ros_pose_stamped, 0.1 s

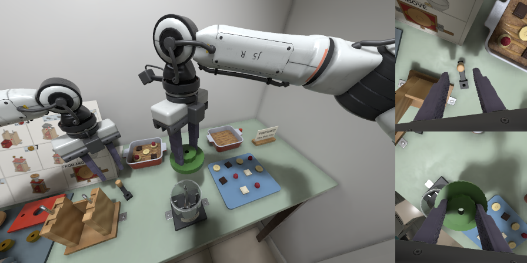R 407 40 1043, 1 0 -100, 83 -55 1, 51. L 408 293 949, 0 1 -100, 77 -64 -1, 44. Base. Camera 156 2 1317, 79 2 -62, 3 -100 0
right_pose: {position: {x: 0.4073, y: 0.0396, z: 1.0430}, orientation: {x: 0.881, y: 0.473, z: 0.004, w: 0.001}}
right_gripper: {position: 0.0506}
left_pose: {position: {x: 0.4084, y: 0.2927, z: 0.9488}, orientation: {x: -0.906, y: -0.423, z: 0.001, w: 0.003}}
left_gripper: {position: 0.0441}
base: {forward: 0.0000, left: 0.0000, turn_left: 0.000}

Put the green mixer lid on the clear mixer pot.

right_pose: {position: {x: 0.3593, y: 0.0403, z: 1.0450}, orientation: {x: 0.827, y: 0.563, z: 0.000, w: -0.001}}
right_gripper: {position: 0.0408}
left_pose: {position: {x: 0.4083, y: 0.2929, z: 0.9489}, orientation: {x: -0.906, y: -0.423, z: 0.000, w: 0.003}}
